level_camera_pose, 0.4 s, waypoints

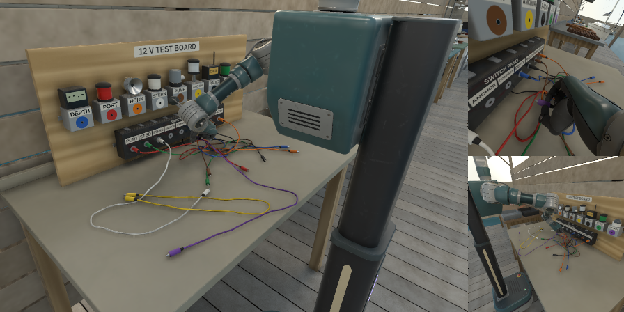R -115 479 1047, -28 90 34, 60 -12 79, 1, tips 18 35 106, 19 56 108, 6 45 62, -10 43 55, -22 42 50. Base. Camera 557, 2 46 89, 100 -5 0
R471620512472590534560488579001t500500500i500500500m500500500r500500500l500500500 B500500500

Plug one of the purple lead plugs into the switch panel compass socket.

R463624523475590536564487576000t503526482i506476482m500500499
